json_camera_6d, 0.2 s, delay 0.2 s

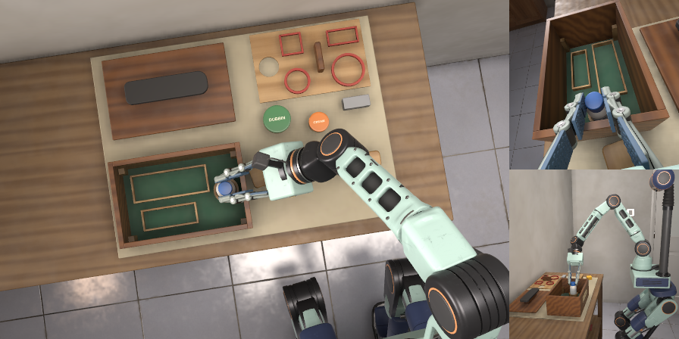R -51 35 1300, -71 22 67, -22 -97 8, 26. Base. Camera 1406, 1 -8 -100
{"arm": {"position": [-0.051, 0.035, 1.300], "rotation": [-0.668, 0.088, -0.739, -0.218, -0.973, 0.081], "gripper": 0.026}, "base": [0.000, 0.000, 0.000]}

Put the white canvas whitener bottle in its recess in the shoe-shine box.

{"arm": {"position": [-0.051, 0.035, 1.301], "rotation": [-0.668, 0.088, -0.739, -0.218, -0.973, 0.081], "gripper": 0.037}, "base": [0.000, 0.000, 0.000]}
